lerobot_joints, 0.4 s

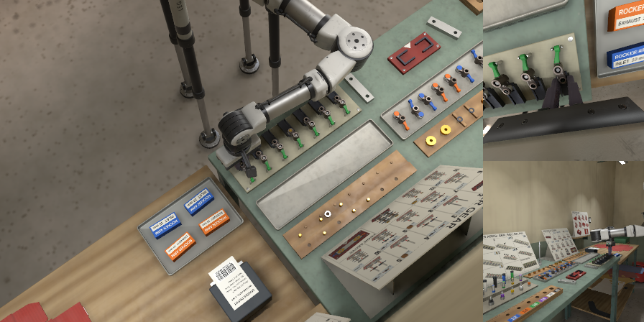R joints -34 81 90 117 -82 -94 -95, 635 -180 885, -1 0 -100, 22 -97 -1, 16. Torso joints 668. Base. Camera 1161 -326 2236, -36 10 -93, 40 92 -5
{"j1.pos": -34.2, "j2.pos": 80.8, "j3.pos": 90.5, "j4.pos": 116.5, "j5.pos": -82.1, "j6.pos": -94.0, "j7.pos": -94.9, "grip.pos": 15, "t1.pos": 667.8, "forward.pos": 0.0, "left.pos": 0.0, "turn_left.pos": 0.0}

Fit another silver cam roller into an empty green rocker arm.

{"j1.pos": -34.2, "j2.pos": 80.7, "j3.pos": 90.5, "j4.pos": 116.2, "j5.pos": -82.0, "j6.pos": -94.0, "j7.pos": -94.7, "grip.pos": 28, "t1.pos": 667.7, "forward.pos": 0.0, "left.pos": 0.0, "turn_left.pos": 0.0}
